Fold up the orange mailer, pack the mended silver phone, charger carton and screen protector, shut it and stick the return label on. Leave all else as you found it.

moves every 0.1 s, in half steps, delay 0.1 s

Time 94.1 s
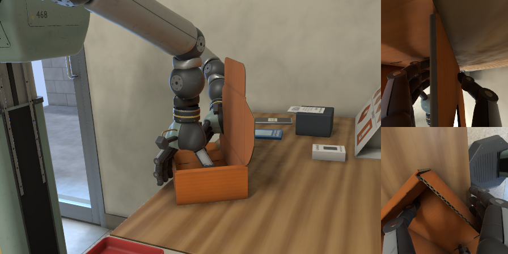C516 R491586440495600501415495553100t500440645i523556647m500559647r477559646e453477392 L513582477490555417597487480053t500535645i523465646m500464646r477464646e485505594

hold
hold
hold
R504498492498502502500
R505498482494502504500
R505498476492502504500
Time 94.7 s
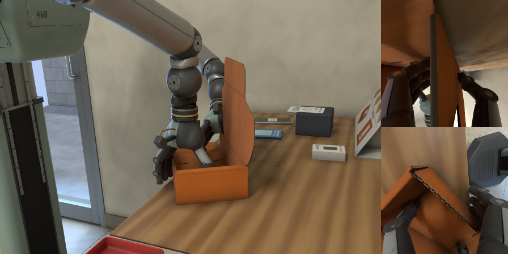C516 R491586440494600501415495553100t500440645i523556647m500559647r477560646e453476393 L513582477490555417597487480053t500535645i523465646m500464646r477464646e485505594

R502498472492498504500
R498498470498482500500
R492500468502464496500
R486500465504456494500i500504500m500501500r500501501
R486498463506454494500t500495499
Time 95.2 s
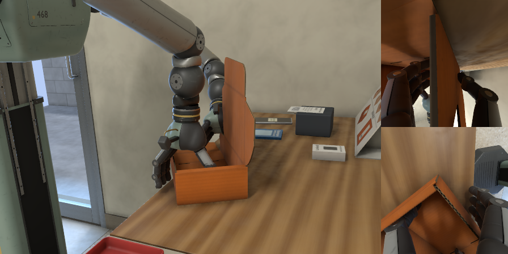C516 R490586434495600497407496536098t500443646i523556647m500559647r477557646e452474390 L513582477490555417597487480053t500535645i523465646m500464646r477464646e485506594

R490498465506454494500t500494499
R492498464504454496500t500494499
R496496466504454496500t500493499e485478479
R500494466502456498500t500494499
R500494466502456498500t500494498
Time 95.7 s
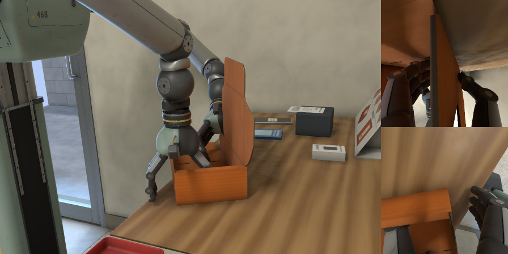C516 R488586427499600499401499490102t500439646i523560647m500559647r477560647e448469384 L513582477490555417597487480053t500535645i523465646m500464646r477464646e485505594

R502494468502454498500
R502494468502454498500
R502494470502458498500
R501496480500476498500t500499499e491496488
R499498488t500501500e494504492
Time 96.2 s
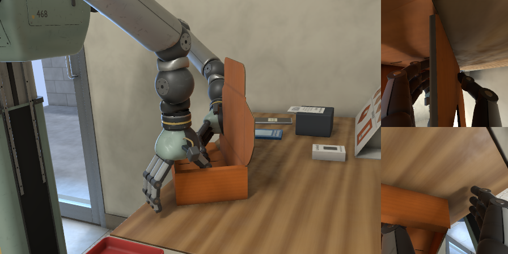C516 R489585420499600499413499450108t500434644i523560647m500559647r477560647e446465382 L513582477490555417597487480053t500535645i523465646m500464646r477464646e485505594

Rt500502501
R500500494502502500500t500503501
Rt500504501
R498500494t500505501
R500500492502500500500t500505501i500499500r500499500
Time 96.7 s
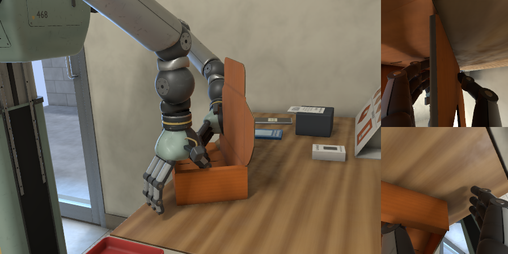C516 R489585420499600499414499448107t500435644i523560647m500559647r477560647e446466382 L513582477490555417597487480053t500535645i523465646m500464646r477464646e485506594

R503500486502482500500t500508501i500495500m500496500r500495500
R509500479500464500500e498500496
R513500479500456500500i500495500r500495500e498512498
R515500481502454500500t500501501i500495500m500496500r500495500
R515500485502452500500i500495500m500496500r500495500
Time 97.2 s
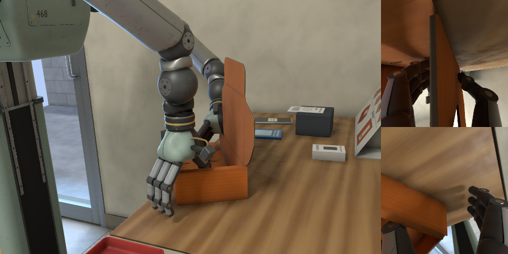C516 R492585417499600499431499427099t500439644i523555647m500556647r477555647e446466382 L513582477490555417597487480053t500535645i523465646m500464646r477464646e485505594

R515500487500452500500i500495500r500495500e502508502
R516500491500452500500i500495500m500496500r500495500e504508506
R516502493500452500500i500495500m500496500r500495500e509498510
R516500499500452500500i500495500m500496500r500495500e511496511
R514500501500452500500i500495500m500496500r500495500e506510508
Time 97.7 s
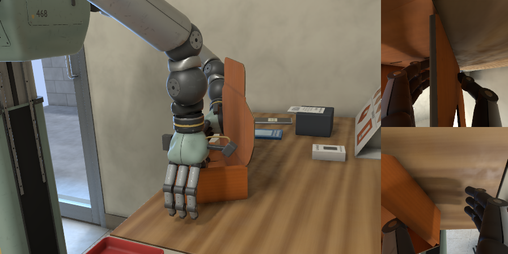C516 R496585415500600499471499404096t500437645i523547647m500550647r477548647e447466384 L513582477490555417597487480053t500535645i523465646m500464646r477464646e485505594

R514500501500452500500i500495500m500496500r500495500e506508508
R510502501500456502500i500495500m500496500r500495500
R506500504502472502500i500495500m500496500r500495500
R502500506506490500500i500495500m500496500r500495500
R498502504506500500500i500495500m500495500r500495500
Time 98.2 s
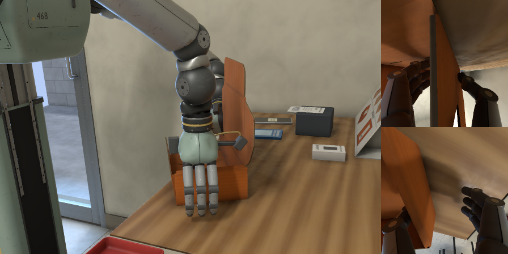C516 R499585416499600501506501400090t500437645i523541647m500545647r477541647e449466386 L513582477490555417597487480053t500535645i523465646m500464646r477464646e485506594

R498502504506502500500i500495500m500495500r500495500
R498502504506500500500i500495500m500495500r500495500
R498500504506500500500i500495500m500495500r500495500
R498500504506500500500i500495500m500495500r500495500
R498502504506500502500i500495500m500495500r500495500
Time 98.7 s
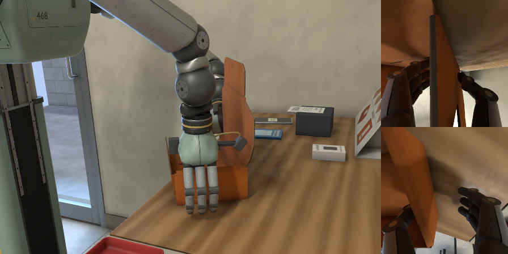C516 R499585418499600506506507400083t500437645i523534647m500538647r477534647e447467384 L513582477490555417597487480053t500535645i523465646m500464646r477464646e485506594

R498502504506500502500i500495500m500495500r500495500
R500500506506500500500i500495500m500495500r500495500
R500500504506500500500i500495500m500495500r500495500
R498500504506500500500i500495500m500494500r500495500
R498500504506500500500i500495500m500494500r500495500
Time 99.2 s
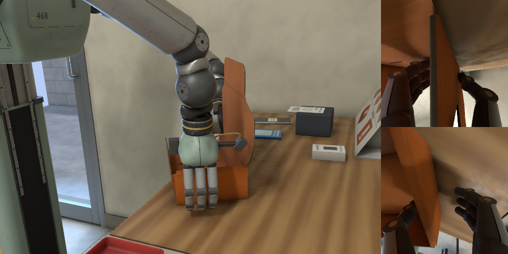C516 R499585419499599512506512401076t500438645i523527647m500531647r477527647e446468382 L513582477490555417597487480053t500535645i523465646m500464646r477464646e485506594

R500500506508500500500i500495500m500494500r500495500
R500500506508500502500i500495500m500494500r500495500
R498500504506500502500i500495500m500494500r500495500
R498500506506500500500i500495500m500494500r500495500
R499500510506500500500i500495500m500494500r500495500
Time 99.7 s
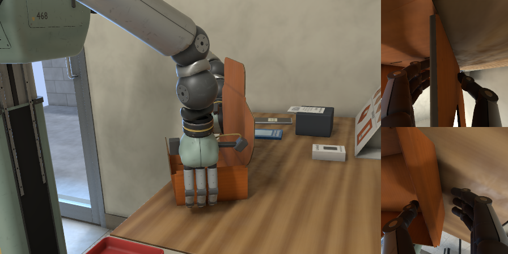C516 R499585421498598518506518402067t500438645i523520647m500523647r477520647e445469381 L513582477490555417597487480053t500535645i523465646m500464646r477464646e485506594

R497500510i500495500m500494500r500495500
R499498510i500495500m500494500r500495500
R498498508i500495500m500494500r500495500
R500500504i500495500m500494500r500495500
R500500502i500495500m500494500r500495500
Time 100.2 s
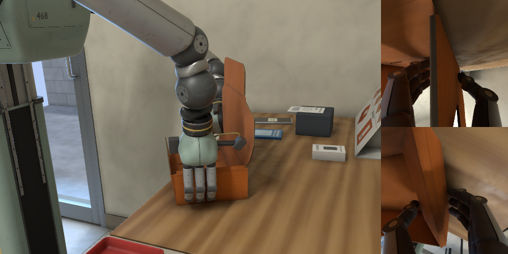C516 R499585424498598520506520402059t500438645i523513647m500514647r477514647e445470381 L513582477490555417597487480053t500535645i523465646m500464646r477464646e485506594

Ri500495500m500494500r500500499
Rt500515500i500497498m500496498r500496498
R498500502498500500500t500529500i500492496m500491496r500490496
R498500502488500499500t500540496i500486493m500485492r500484493
R500498504478500497500t500535495i500483492m500483491r500482492
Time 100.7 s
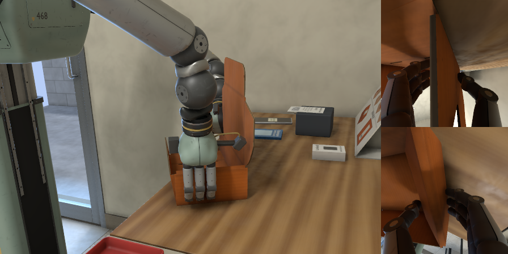C516 R498585423498598518506518402040t500452646i523509646m500510646r477510646e446469382 L512582476490555417597487480053t500535645i523465646m500464646r477464646e485506594

R500496506472500498500t500529493i500481492m500480491r500479492
R500496506470500498500t500528492i500480492m500479492r500478492
R500498506470500500500t500527493
R500500506472500500500i500480491
R502502504482500499500m500479489r500478489
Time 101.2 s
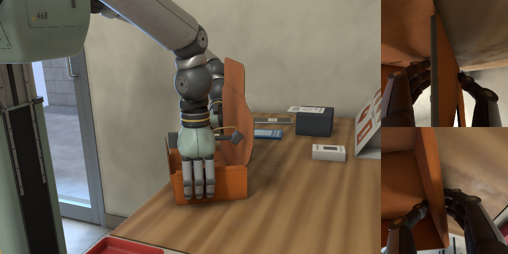C516 R498585424499600493506493400027t500462644i523506647m500506647r477507648e454466393 L512582477490555417597487480053t500535645i523465646m500464646r477464646e485506594

hold
hold
Rt500503500i500500498m500499498r500499498
Rt500501500i500508500m500509500r500509500
Rt500501500i500516504m500516504r500517504
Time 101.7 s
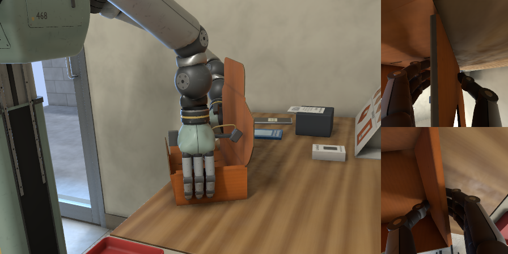C516 R499585424500599490506490401029t500461644i523507647m500508648r477509648e454466394 L512582477490555417597487480053t500535645i523465646m500464646r477464646e485506594

R500504498i500518504m500518504r500518504
Ri500518503m500518503r500519503
Ri500516501m500516501r500516501
Ri500515500m500514500r500515500
Ri500515499m500514499r500514499
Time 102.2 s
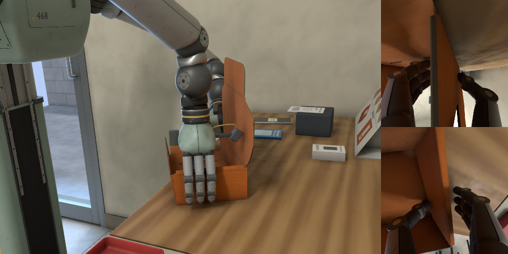C516 R499585425500599489506489401053t500461643i523531651m500532652r477533652e455466395 L512582477490555417597487480053t500535645i523465646m500464646r477464646e485506594

Ri500514499m500514499r500513498
Ri500514498m500513498r500513498
Ri500514497m500513497r500513497
Ri500511498m500511497
R498502494498504500500m500508498r500506499
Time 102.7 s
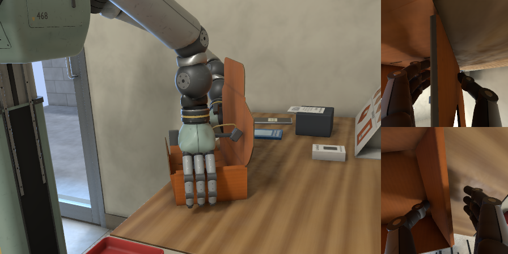C516 R499585425500599488506488401072t500461643i523551649m500551649r477552649e455466395 L512582477490555417597487480053t500535645i523465646m500464646r477464646e485506594

R492498494500522500500
R486496493504542500500
R484494495504550498500
R482492497502552498500
R482490499502552500500
